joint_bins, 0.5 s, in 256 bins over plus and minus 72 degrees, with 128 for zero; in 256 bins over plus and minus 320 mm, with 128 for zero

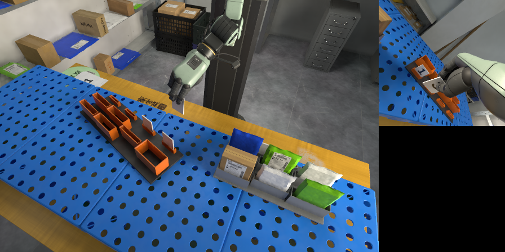R joints -2 -8 128 -31 -76 9, 515 -98 259, 9 -39 -92, 94 -28 21, 0, tips 20 46 148, 30 65 149, 8 63 149, -13 52 67. Torso joints 730. Camera 1048 94 774, -62 -18 -76, -29 96 1

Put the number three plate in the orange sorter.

167 137 119 152 135 101 0 127 128 128 128 128 128 128 128 128 128 128 128 128
